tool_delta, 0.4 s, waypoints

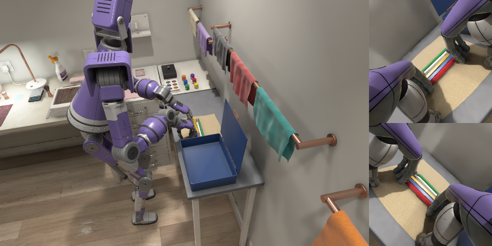R -54 1020 1074, 0 100 0, 91 0 42, 39, tips 15 20 125, 21 74 126, 4 73 125, -13 74 122. L -72 1020 1196, 0 100 0, -100 0 9, 39, tips 15 -20 124, 21 -74 125, 4 -74 125, -12 -74 122. Base. Camera 1757, -4 65 76, 100 6 0

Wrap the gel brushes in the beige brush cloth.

R500502501499500500501t500500500i500500500m500501500r500500500 L500498500501499500501t500500500i500500500m500500500r500500500 B500500500
